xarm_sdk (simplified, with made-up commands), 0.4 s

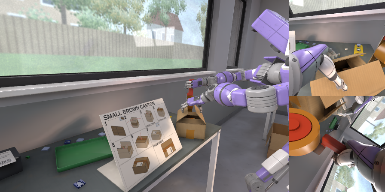R 514 -466 286, 83 -55 -11, 55 83 -8, 0, tips 35 65 101, 20 39 70, 6 37 67, -10 35 62. L 514 -213 161, -3 -50 -86, -97 21 -9, 96, tips 15 15 122, 21 -97 126, 4 -99 125, -13 -99 122. Base. Camera 816 808 477, 1 -98 -22, -100 -1 2
right.set_servo_cartesian([513.8, -465.7, 286.0, -145.6, 82.3, -179.1])
right.set_gripper_position(0)
right.move_thumb(34.8, 65.2, 101.5)
right.move_index(20.0, 38.6, 69.7)
right.move_middle(5.6, 36.7, 66.9)
right.move_ring(-9.5, 34.6, 62.3)
left.set_servo_cartesian([514.3, -212.7, 160.9, -173.9, -29.6, -105.4])
left.set_gripper_position(850)
left.move_thumb(14.9, 15.2, 121.5)
left.move_index(21.0, -96.9, 125.5)
left.move_middle(4.4, -98.6, 125.4)
left.move_ring(-12.8, -98.9, 121.7)
base.move(0.0, 0.0, 0.0)

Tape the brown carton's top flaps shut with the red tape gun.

right.set_servo_cartesian([515.7, -458.6, 285.9, -143.4, 81.9, -176.9])
right.move_thumb(33.8, 68.5, 99.3)
right.move_index(19.1, 43.5, 51.8)
right.move_middle(4.6, 44.6, 60.7)
right.move_ring(-10.5, 41.7, 45.5)
left.set_servo_cartesian([513.1, -212.3, 142.7, -173.9, -29.6, -105.4])
left.set_gripper_position(689)
left.move_thumb(15.1, 5.8, 124.8)
left.move_index(21.0, -89.9, 126.4)
left.move_middle(4.5, -92.0, 125.3)
left.move_ring(-12.6, -91.9, 121.5)
